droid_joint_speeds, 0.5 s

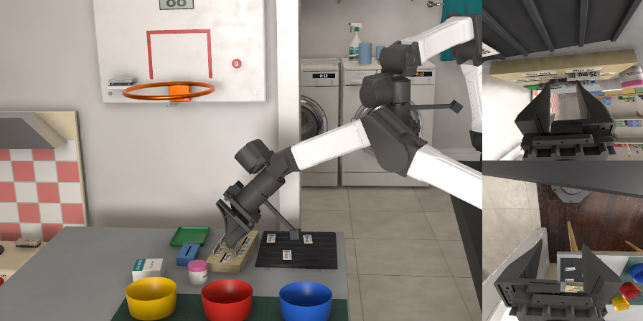R joints 44 19 86 77 89 42, 268 -59 200, -4 -2 -100, -3 100 -2, 75. L joints 20 70 45 21 103 14, 684 109 36, 71 -1 -70, 0 100 -1, 49. Camera 335 1395 603, 23 -93 -27, -97 -23 -3

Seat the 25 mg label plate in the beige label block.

[0.00, 0.00, 0.00, 0.00, 0.00, 0.00, 0.00, 0.00, 0.00, -0.04, 0.05, 0.00, 0.00, 0.48]
